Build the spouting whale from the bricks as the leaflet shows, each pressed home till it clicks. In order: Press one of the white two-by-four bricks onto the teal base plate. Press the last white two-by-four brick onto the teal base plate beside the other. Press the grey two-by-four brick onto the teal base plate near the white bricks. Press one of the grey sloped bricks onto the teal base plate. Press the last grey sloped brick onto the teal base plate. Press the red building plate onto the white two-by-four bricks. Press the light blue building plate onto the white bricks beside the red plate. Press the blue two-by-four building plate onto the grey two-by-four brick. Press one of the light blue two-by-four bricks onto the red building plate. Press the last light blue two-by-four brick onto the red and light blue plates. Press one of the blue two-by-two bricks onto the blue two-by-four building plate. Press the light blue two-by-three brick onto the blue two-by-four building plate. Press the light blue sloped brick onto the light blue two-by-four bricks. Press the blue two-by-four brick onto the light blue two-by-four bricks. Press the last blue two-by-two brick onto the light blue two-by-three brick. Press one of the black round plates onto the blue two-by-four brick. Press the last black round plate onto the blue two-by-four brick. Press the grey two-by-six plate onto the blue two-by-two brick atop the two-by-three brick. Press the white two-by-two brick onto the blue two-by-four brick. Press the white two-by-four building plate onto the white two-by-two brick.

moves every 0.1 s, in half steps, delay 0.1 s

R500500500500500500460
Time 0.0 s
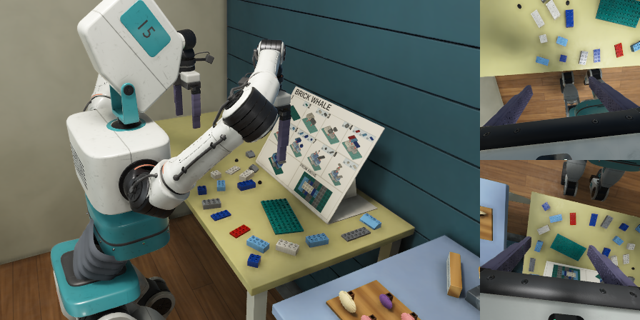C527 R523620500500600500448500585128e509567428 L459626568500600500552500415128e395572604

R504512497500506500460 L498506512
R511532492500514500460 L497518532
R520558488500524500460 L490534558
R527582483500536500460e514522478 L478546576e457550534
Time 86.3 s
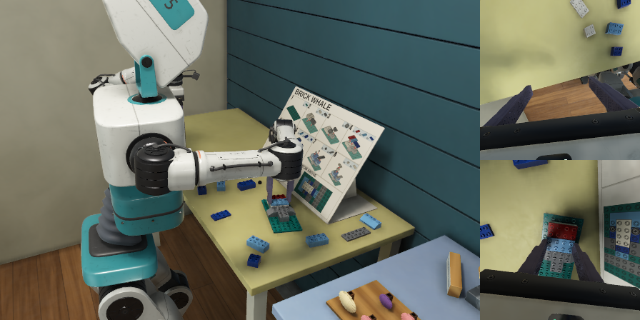C527 R539689541500600500599500516057e532612467 L442652617500600500533500406128e373615618

hold
R503502499
R507502499
R504504500
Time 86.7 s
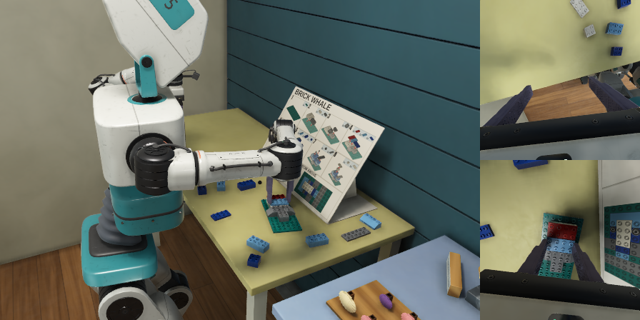C527 R540689541500600500599500516057e532612467 L442652617500600500533500406128e373615618

R497506501
R496516500
R497528501
R498536499
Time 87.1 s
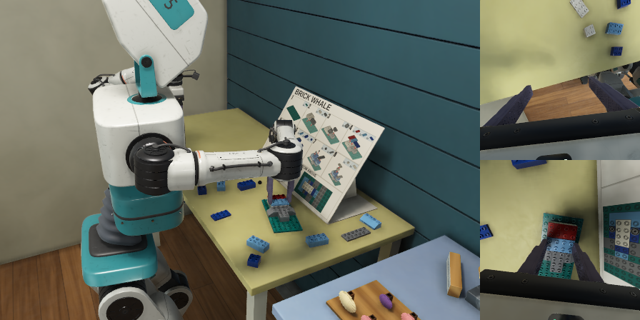C527 R540689541501600500599499516057e532612467 L441652617500600500533500406128e373615618

R498536499
R498538499
hold
hold
R498518499
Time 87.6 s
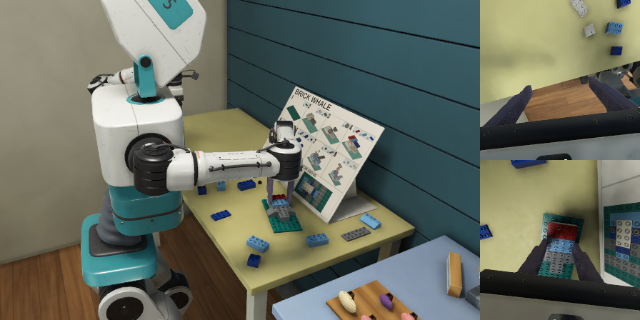C527 R540689541500600500599500516057e531612467 L441652617500600500533500406128e373615618

R498502499500500500510
R498500499500500500506
R498498499
hold
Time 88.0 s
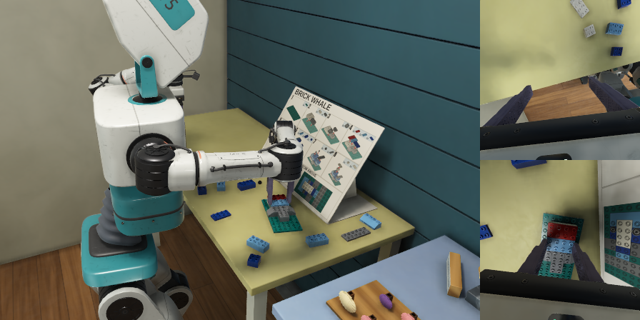C527 R539689541500600500599500516066e532612467 L442652617500600500533500406128e373615618

hold
R500500500
R498496499
R492480498500508500500
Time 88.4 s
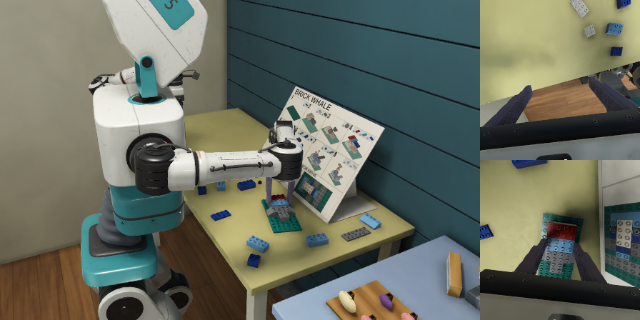C527 R539689540500600500599500516063e532612467 L442652617500600500533500406128e373615618

R481464497500520500500
R449464489500538500500
R417472481500554500467
R399484477500562500500
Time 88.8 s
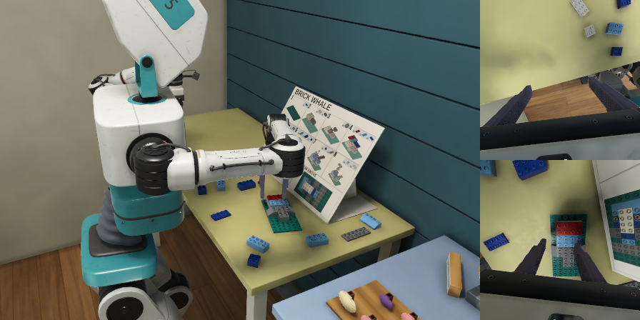C527 R528682538501600500599499489063e533608463 L442652617500600500533500406128e373615618

R392494477499564502500
R392500477499566502500
R392504477499566502500
R395510476499564502500
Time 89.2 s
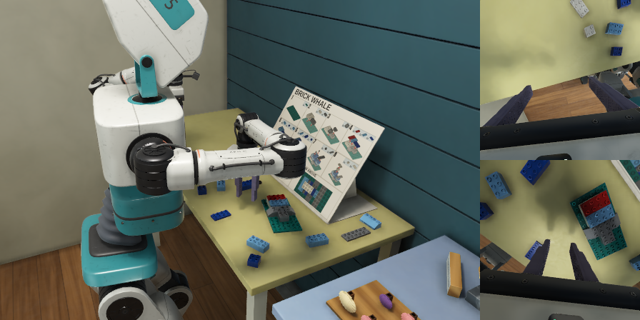C527 R505681533501600500582499443030e533608463 L442652617500600500533500406128e373615618

R401514477499560502500
R423518482499548502500
R449518489500534500500
R474512493500520500500
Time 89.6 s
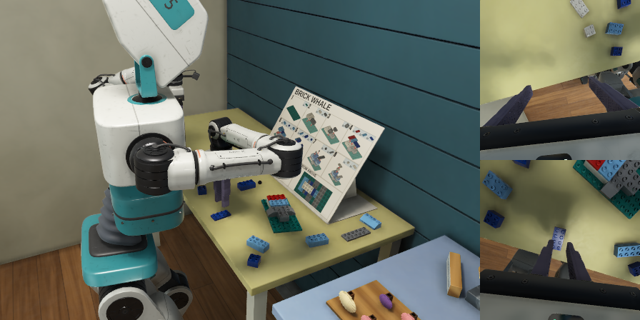C527 R488685529501600500557499418030e531611468 L442652617500600500533500406128e373615618

hold
R500502500501500503500
hold
hold
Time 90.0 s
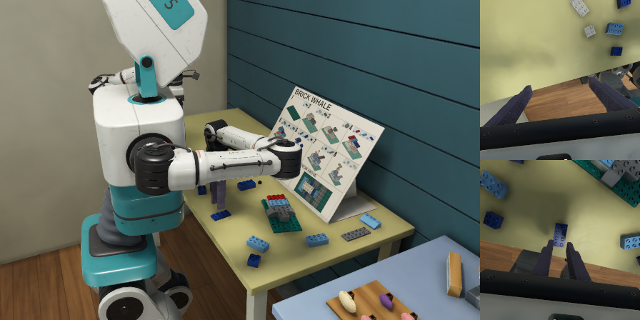C527 R487685528500600500554500416030e531611468 L442652617500600500533500406128e373615618

R505518507
R511538510
R510548507
R506546505498502499500
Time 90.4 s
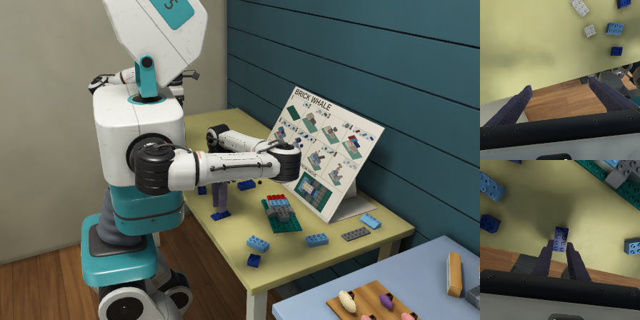C527 R489692530500600500554500416030e531615468 L442652617500600500533500406128e373615618

R503528504
hold
hold
R501500498502500501471
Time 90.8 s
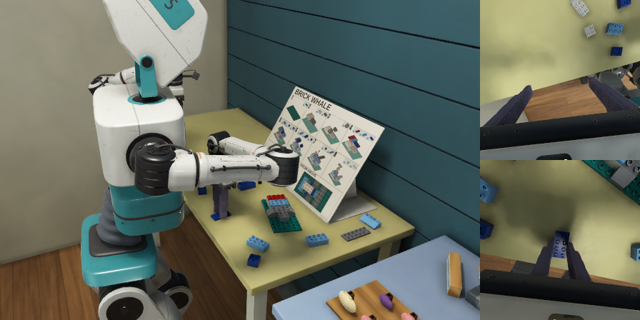C527 R489696530500600499553500415030e530617469 L442652617500600500533500406128e373615618

hold
R500500500
R499500502
hold
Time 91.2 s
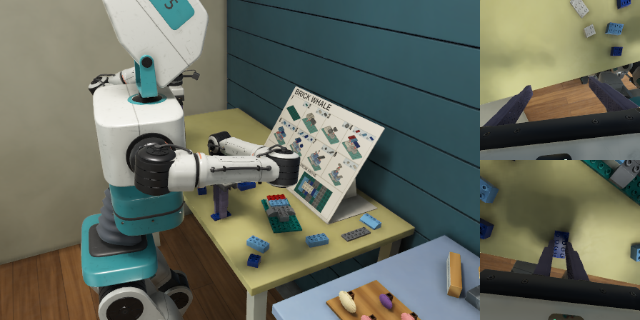C527 R489696530500600500553500415025e531617468 L442652617500600500533500406128e373615618

hold
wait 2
R507482499498490499500
R521462500498478499500
R551456497500462500500
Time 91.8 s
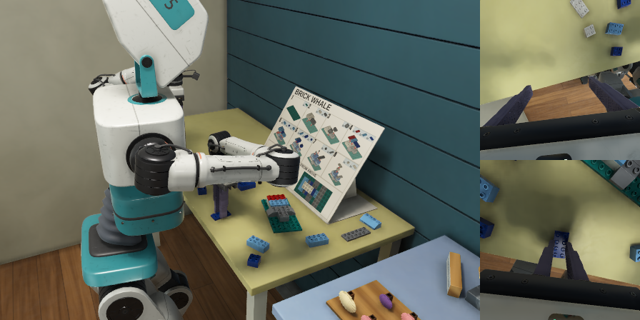C527 R490693530500600499558500419025e531614468 L442652617500600500533500406128e373615618

R582460495500446500500
R599468496500438500500
R604478496500436500500
R607484495500436500500
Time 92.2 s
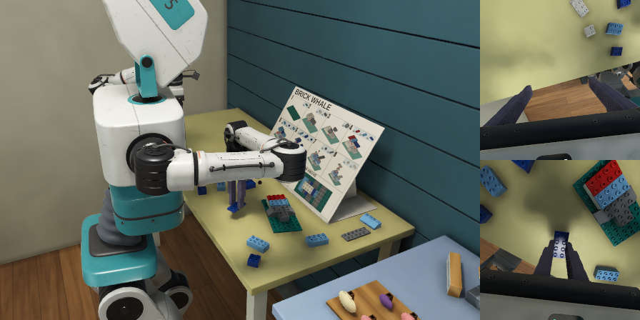C527 R508685530500600500586500448025e534609459 L442652617500600500533500406128e373615618

R608488496500436500500
R607494495501436498500
R599498496499438497500
R579506496499450497500
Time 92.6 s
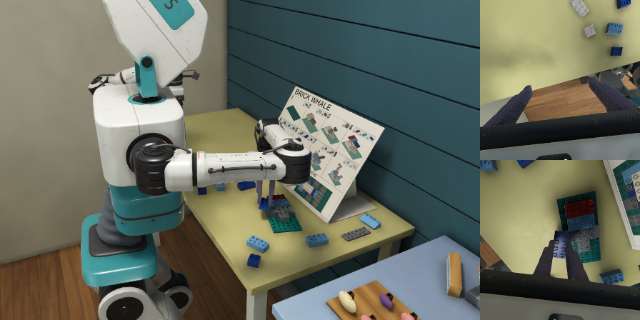C527 R534683529500600499600500499025e535608455 L442652617500600500533500406128e373615618

R553512498501466498500
R526510498501482498500
hold
R500500500
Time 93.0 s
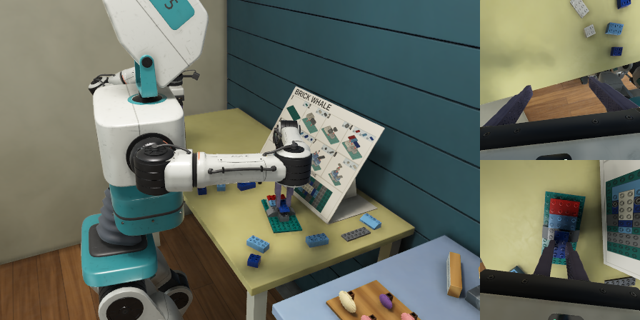C527 R542685528500600500599500515025e535608454 L442652617500600500533500406128e373615618

hold
hold
R499506502500498500500
R497512501499498502500
R497518501
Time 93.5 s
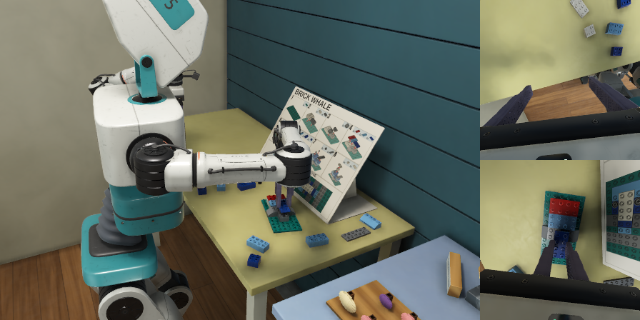C527 R541685528501600499599500516025e535609455 L442652617500600500533500406128e373615618

R499518502
R499510502
R499504502
R499502502
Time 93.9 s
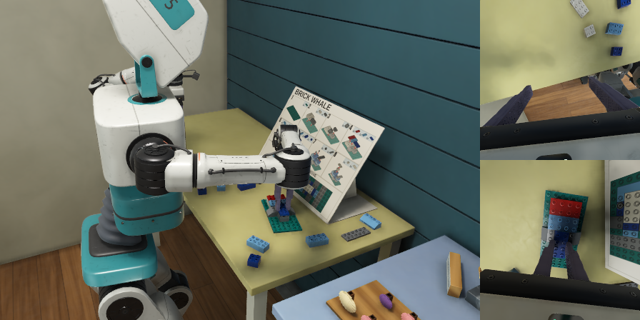C527 R541688529500600499599500516025e535610455 L442652617500600500533500406128e373615618

R499504502
R497502501
hold
R503502499
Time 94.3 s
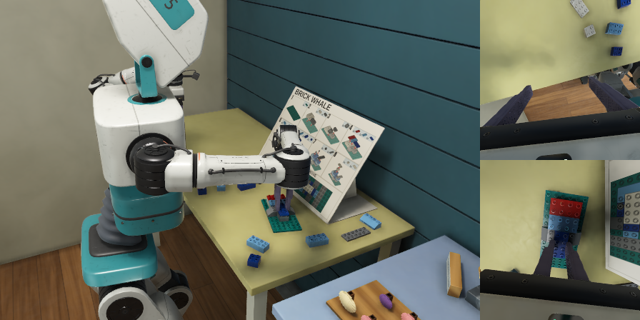C527 R541689529500600499599500516025e535611456 L442652617500600500533500406128e373615618

R507502499
R504504500
R497508501
R496518500
